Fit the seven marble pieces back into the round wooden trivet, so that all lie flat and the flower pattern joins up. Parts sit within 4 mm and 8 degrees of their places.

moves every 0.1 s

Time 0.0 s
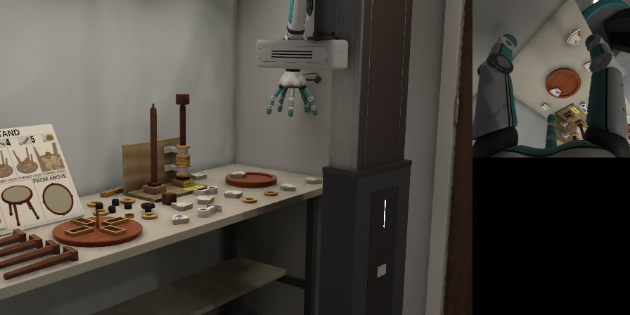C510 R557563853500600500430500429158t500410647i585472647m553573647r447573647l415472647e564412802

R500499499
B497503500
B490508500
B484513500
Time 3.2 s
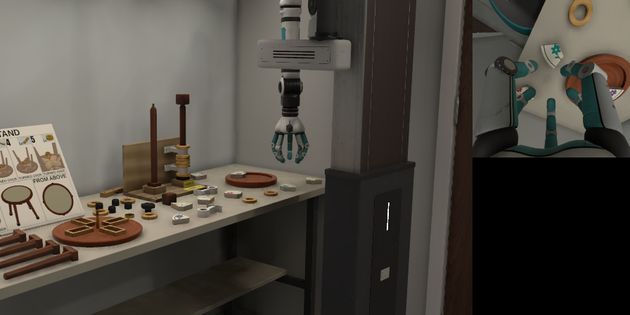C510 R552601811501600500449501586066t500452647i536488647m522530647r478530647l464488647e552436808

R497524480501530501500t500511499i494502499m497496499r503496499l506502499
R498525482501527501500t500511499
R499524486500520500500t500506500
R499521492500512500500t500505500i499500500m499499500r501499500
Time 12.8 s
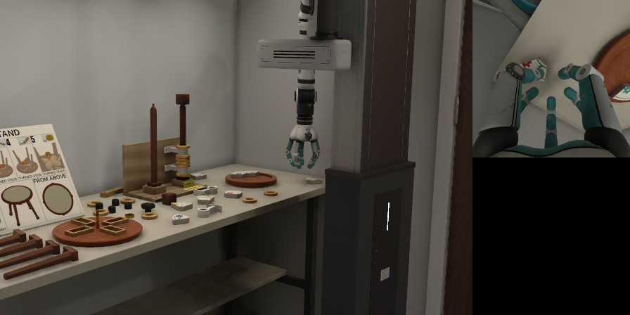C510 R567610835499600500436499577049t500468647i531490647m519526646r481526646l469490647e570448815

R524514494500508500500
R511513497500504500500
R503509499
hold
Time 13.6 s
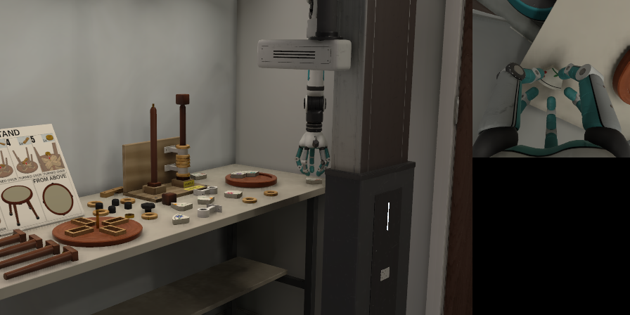C510 R575617833500600500445500583049t500468647i531490647m519526646r481526646l469490647e575453817

R500511499
R500513499
R500510499
R500505499
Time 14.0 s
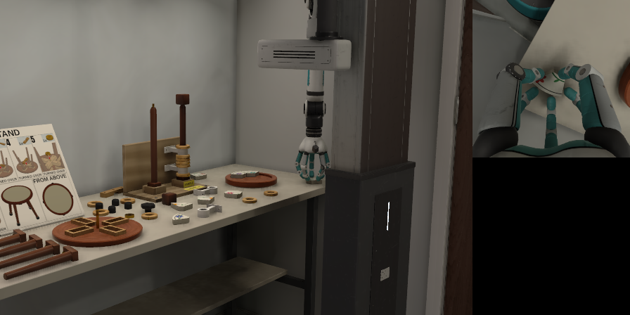C510 R575622833500600500445500583049t500468647i531490647m519526646r481526646l469490647e575458817

hold
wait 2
Rt500503500i497501500m499498500r502498500l503501500
Rt500505500i495501500m498497500r502496500l505501500
Rt500505500r502496500
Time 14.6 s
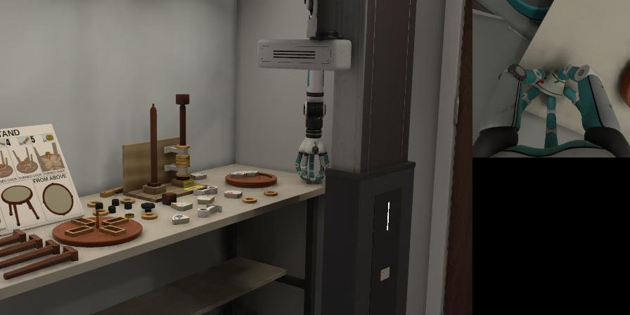C510 R575622833500600500445500583044t500470647i529491647m518525646r482524646l471491647e575459817

Rt500501500i500499500m498497500r502496500l500500499
Rt500499500m497497501r500501500l499500500
Rt500505498i493502497m497497498r503496498l507502497
Rt500508497i490503497m496495497r505494497l510503497
hold
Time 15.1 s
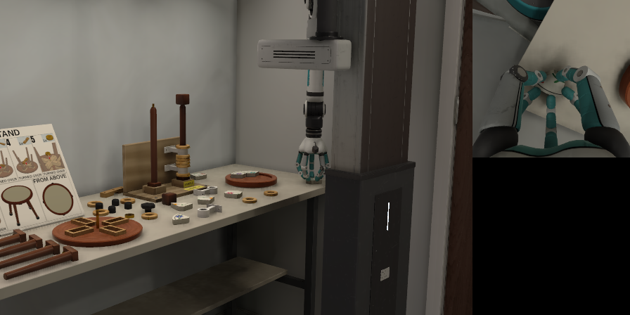C510 R575622833500600500445500583036t500475645i525492646m516522645r484521646l473492646e575459817

Rm497496498
Ri493502497m496495498r505494497l509502497
Rt500503499i492503497m496494497l510502496
Rt500504499i491503496m495493497r506492496l511503496
Rt500505498i489504495m494492496r507491495l512503495
Rt500506497i488504494m493491495l513504494
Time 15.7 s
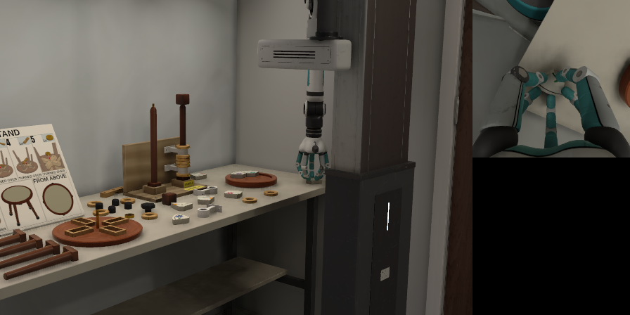C510 R575622833500600500445500584035t500476645i525492646m516522645r484521646l474492646e575458817

Rt500507497i487504494m493490494r508490494l514504493
R500497498r508489494l515504493
R501490498
R500481500
R499473499
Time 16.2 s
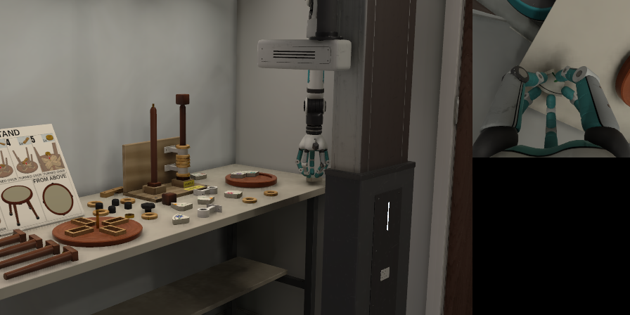C510 R575619833500600500445500584035t500476645i525491646m516521645r484521646l474492646e575454817

R494472500500501500500
R485477501500502500500
R471485503500504500500
R458493505500506500500
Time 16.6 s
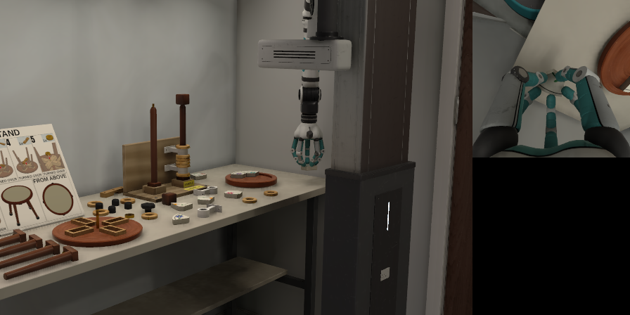C510 R568608834500600500448500585035t500476645i525491646m516521645r485521646l474492646e569445814

R449498505500507500500
R445499506500508500500
R446499506500508500500
R448499506500508501500
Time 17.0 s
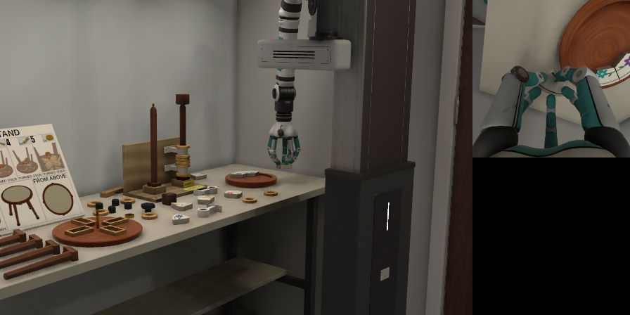C510 R545608837501600500458500591035t500476645i525491646m517521645r485521646l474492646e551447812

R456501505500507501500
R467505504500505501500
R481508502
R493508500500501500500
